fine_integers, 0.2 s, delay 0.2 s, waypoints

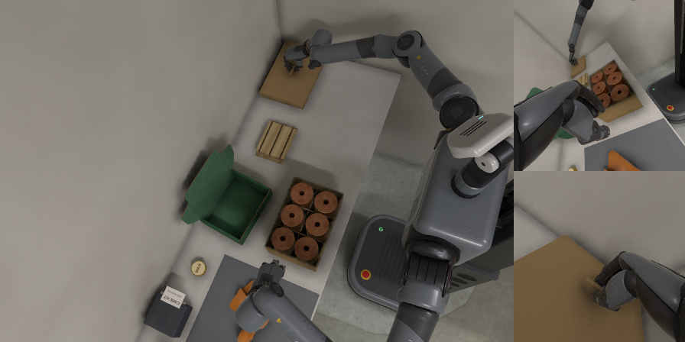R 710 -478 56, 6 2 -100, 100 0 6, 3, tips 17 36 123, 24 55 125, 6 55 124, -13 41 59. L 421 361 243, 0 -1 -100, -17 99 -1, 26, tips 16 -25 124, 25 -68 125, 6 -68 125, -13 -40 67. Base. Camera 255 445 1468, 27 -29 -92, -91 -39 -14
71032,-47802,5642,22002,22038,956,267,1680,3593,12306,2422,5521,12459,560,5497,12443,-1334,4092,5868,42062,36127,24339,2657,-31291,89,2643,1633,-2510,12398,2545,-6814,12457,560,-6792,12463,-1311,-4024,6655,0,0,0

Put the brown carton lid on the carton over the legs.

70985,-47793,8207,21971,22024,824,0,1882,5341,11699,2322,4526,12062,560,4623,12034,-1324,4134,5770,42017,36142,24291,2657,-31294,91,2553,1645,-2520,12399,2532,-6820,12455,560,-6798,12460,-1317,-4023,6666,6,0,-10
